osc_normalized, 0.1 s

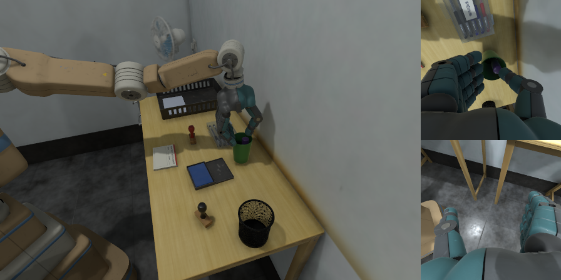R 613 -325 -17, 38 65 -66, 88 -48 3, 156, tips 0 -96 181, 43 93 184, 14 93 184, -14 93 184, -43 93 184. L 639 601 133, 11 6 -99, 85 51 13, 36, tips 0 33 180, 43 -30 184, 14 -30 184, -14 -30 184, -43 -30 184. Camera 872 -4 614, -39 67 -63, 88 48 -4

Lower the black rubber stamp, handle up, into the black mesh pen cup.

[0.000, 0.000, 0.000, 0.000, 0.000, 0.000, -1.00, 0.000, 0.000, 0.000, 0.000, 0.000, 0.000, 0.000, 0.000, 0.000, 0.000, 0.000, 0.000, 0.000, 0.000, 0.000, 0.003, 0.003, 0.004, 0.010, -0.007, 0.007, 0.52, 0.000, 0.007, -0.001, 0.000, -0.006, -0.001, 0.000, -0.006, -0.001, 0.000, 0.000, 0.000, 0.000, -0.006, -0.001]
